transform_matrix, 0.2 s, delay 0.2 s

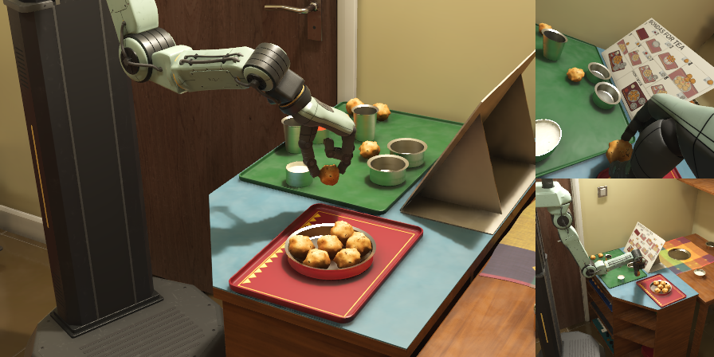R 577 202 92, -1 0 -100, 43 90 0, 20, tips 20 28 149, 20 82 150, 8 53 82, -13 50 72. Camera 1797 -844 861, -72 53 -44, 60 80 -3
matrix: -0.902 0.431 -0.005 0.577 0.431 0.902 0.002 0.202 0.006 0.000 -1.000 0.092; gripper: 0.020; thumb: 0.020 0.028 0.149; index: 0.020 0.082 0.150; middle: 0.008 0.053 0.082; ring: -0.013 0.050 0.072

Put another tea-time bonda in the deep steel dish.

matrix: -0.968 0.252 -0.005 0.640 0.252 0.968 -0.002 0.128 0.005 -0.003 -1.000 0.092; gripper: 0.005; thumb: 0.021 0.032 0.148; index: 0.021 0.078 0.149
